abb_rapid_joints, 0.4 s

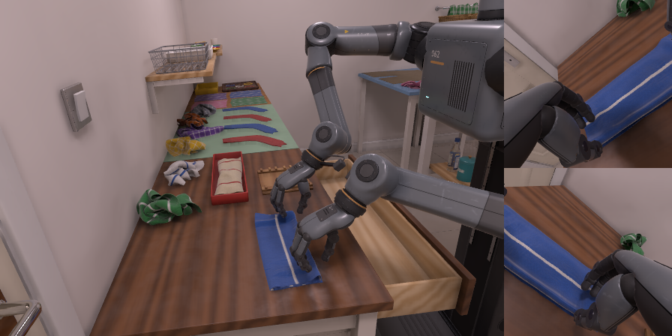R joints 93 37 -121 113 30 -57 124, 522 13 846, 3 1 -100, 100 8 3, 30, tips 16 24 124, 26 70 125, 6 70 125, -15 70 121. L joints 6 54 -37 125 10 -69 61, 504 217 849, 4 1 -100, -100 -6 -4, 30, tips 17 -24 123, 26 -70 125, 6 -70 125, -15 -70 121. Torso joints 665. Base. Camera 632 783 1325, -1 -91 -41, -100 5 -8
T_ROB_R: MoveAbsJ [93.5,36.9,-120.9,113.1,30.1,-56.7,124.1], vmax, fine, tool0;
T_ROB_R: g_MoveTo 29.5;
T_ROB_R: Set_thumb [16.5,23.9,123.5];
T_ROB_R: Set_index [25.6,69.8,124.7];
T_ROB_R: Set_middle [5.6,70.0,124.9];
T_ROB_R: Set_ring [-14.7,70.4,120.9];
T_ROB_L: MoveAbsJ [5.8,53.9,-37.4,125.1,10.2,-68.7,61.1], vmax, fine, tool0;
T_ROB_L: g_MoveTo 29.6;
T_ROB_L: Set_thumb [17.2,-24.0,123.5];
T_ROB_L: Set_index [25.6,-69.9,124.9];
T_ROB_L: Set_middle [5.6,-70.3,124.9];
T_ROB_L: Set_ring [-14.7,-70.1,120.7];
Set_torso [665.0];
Set_base [0.0,0.0,0.0];

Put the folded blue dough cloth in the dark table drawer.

T_ROB_R: MoveAbsJ [93.2,36.3,-121.0,112.5,30.4,-57.1,123.9], vmax, fine, tool0;
T_ROB_R: g_MoveTo 29.8;
T_ROB_R: Set_thumb [16.5,23.5,123.6];
T_ROB_R: Set_index [25.5,70.0,124.8];
T_ROB_R: Set_middle [5.6,70.2,125.0];
T_ROB_R: Set_ring [-14.8,69.8,120.9];
T_ROB_L: MoveAbsJ [5.6,53.5,-37.6,124.5,9.8,-68.0,61.2], vmax, fine, tool0;
T_ROB_L: g_MoveTo 29.8;
T_ROB_L: Set_thumb [17.2,-23.7,123.5];
T_ROB_L: Set_index [25.5,-70.0,125.0];
T_ROB_L: Set_middle [5.6,-70.5,124.9];
T_ROB_L: Set_ring [-15.1,-69.9,120.8];
